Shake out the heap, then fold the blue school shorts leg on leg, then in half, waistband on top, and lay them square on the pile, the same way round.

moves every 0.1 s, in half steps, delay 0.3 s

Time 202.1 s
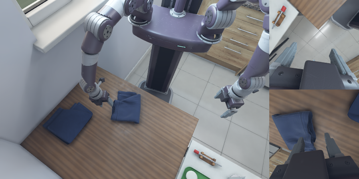C558 R468710357526597500404526505063e471593387 L614673339500600500497500600094e609554372

R548452525501498510506
R550450526501500510500
R552450525500500512506
R551452524500498512500
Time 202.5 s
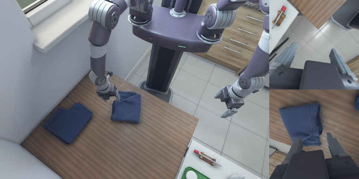C558 R476702361519598499402519505075e477583387 L614673339500600500497500600094e609554372

R551452524501498510505
R549454523501500510500
R544456523501500510505
R541460521500498507500
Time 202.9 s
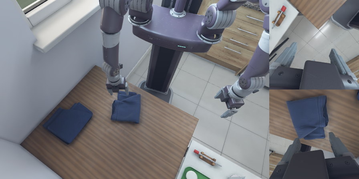C558 R487691366511599499401511504086e487570389 L614673339500600500497500600094e609554372

R537462519500498507503
R532466516500500507500
R526472515501500505500
R514484508501500503500
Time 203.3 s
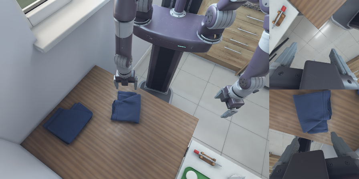C558 R496682371503600499400504504094e498560392 L614673339500600500497500600094e609554372

R504494505
hold
hold
hold
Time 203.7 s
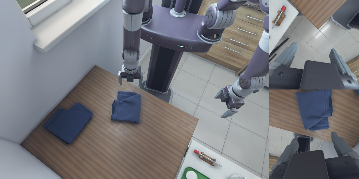C558 R501678373500600500400500504094e504554394 L614673339500600500497500600094e609554372

hold
hold
R500500504
hold
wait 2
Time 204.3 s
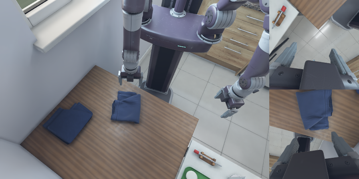C558 R501678373500600500400500504094e504554394 L614673339500600500497500600094e609554372

R497492510 L460500514502488501500
R496484519500502500500 L419500525501478503496
R494480527 L401502529501472503500
R494478531500502500500 L401502529502472504497
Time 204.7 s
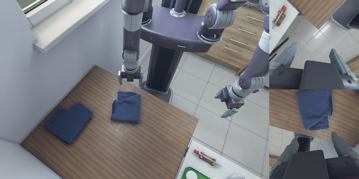C558 R501678373500600500400500504094e504554394 L613673339500600500496500600094e609554372

R496474532500502500500 L404506531504472505500
R497472533500502500500 L408508528504472505500
R496472535500502500500 L412512526502472504500
R494472538500502500500 L414514525501472505496
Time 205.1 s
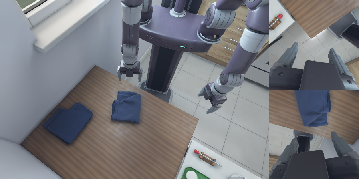C558 R499673379500600500400500506094e503549400 L591674345498600502474498596087e596554373

R494470538500504500500 L417514524503470506500
R494470538 L420514523504470505500
R495472536 L424516521502472504500
R496472535503502499500 L426520520501472505496
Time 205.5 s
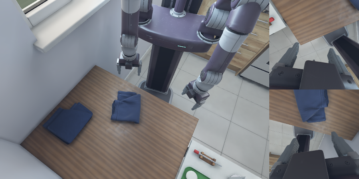C558 R498667387500600499400500507094e503543407 L573677349496600503454495589083e585556373

R497474533503504499500 L427522518503472506500
R497478530 L431522520504472505497
R497480526500502500500 L435522518502472504500
R499482522e505490531 L437524517501472505500
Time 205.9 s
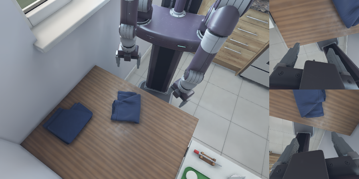C558 R497662393500600500400500509094e503539413 L559681353493600504439493579079e577559374

L439526514501472505500
R500496507 L444526514504470505496
L446526513504470505500
L449528512501472505500
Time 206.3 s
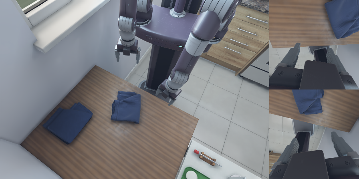C558 R497658398500600500401500510094e503535420 L546687356490599504424490565076e568564374

L452530512501472505500
L455530511502472504495
L457530510502472504500
L461530508502472504500
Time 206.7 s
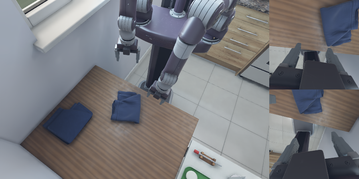C558 R496658398500600500401500510094e503535421 L535693358487599504413487547072e560570375

L464532507502470504500
L468532504501470505496
L472532505501472505500
L475532504502474504500
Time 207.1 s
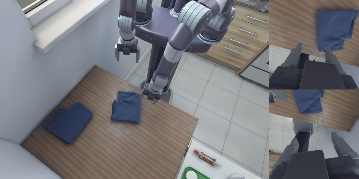C558 R496658398500600500401500510094e503535421 L525701360485599503404484525067e552579376

L476536505502484504500
L479542504501494503500
L483548502
L486552501
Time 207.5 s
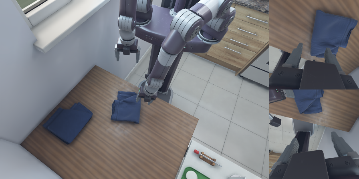C558 R496658398500600500401500510094e503535421 L519708361482598501402482508063e549587377

L486556501
L490554501
L496534500
hold
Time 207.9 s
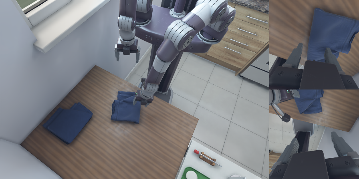C558 R496658398500600500401500510094e503535421 L515720361482598502402482507063e546599376

hold
hold
L502498501
hold
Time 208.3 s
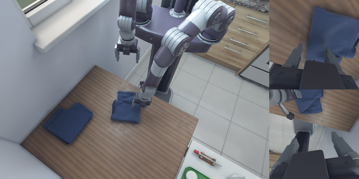C558 R496658398500600500401500510094e503535421 L515725361482598501402481507063e545603376

R503498499 L504498500
R505498499
R504498500
hold
hold
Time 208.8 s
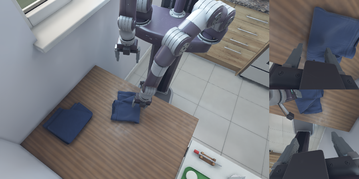C558 R496658398500600500401500510094e503535421 L515724361481598501402481507063e545603376

L502504501
L503510502
L503514502
L504516500
L504520500
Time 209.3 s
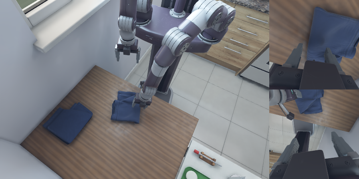C558 R497658398500600500401500510094e504535421 L515725361481598501402481507063e545604376

L504520500
L504518500
L504518500
L503516502
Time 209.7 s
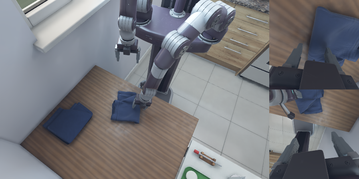C558 R497658398500600500401500510094e504535421 L516729361482598501402481507063e546608376

L503512502
hold
hold
L502500501
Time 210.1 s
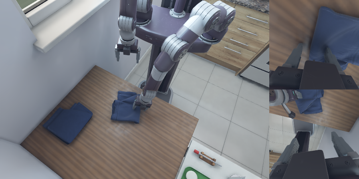C558 R497658398500600500401500510094e504535421 L516733360482598501402481507063e546612376

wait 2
L502502501
L499502502500500500492
L497502501501500503500
L495500501500500504493
L492500502500500507500
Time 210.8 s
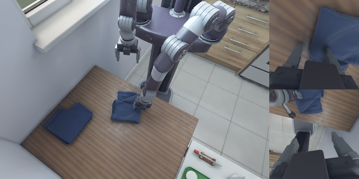C558 R497658398500600500401500510094e504535421 L516734361482598501402481507063e546612376

L492500502500500507494
L490500501500500509500
L492500502500500509494
L489500503501500510500
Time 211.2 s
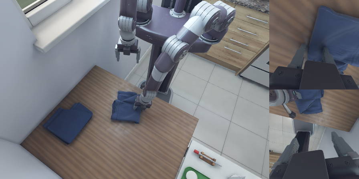C558 R497658398500600500401500510094e504535421 L515734361479598502402479507048e547613377

L492500502501500510494
L492500502502500513500
L495500501502500513496
L495500501500500512500
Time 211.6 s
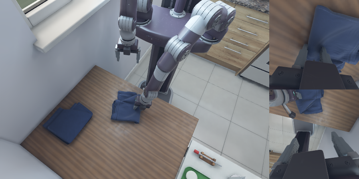C558 R497658398500600500401500510094e504535421 L514734361474597502404474507037e550615378

L495500501500500512496
L493502500501500514500
L495500501503500515496
L495502501500500516500
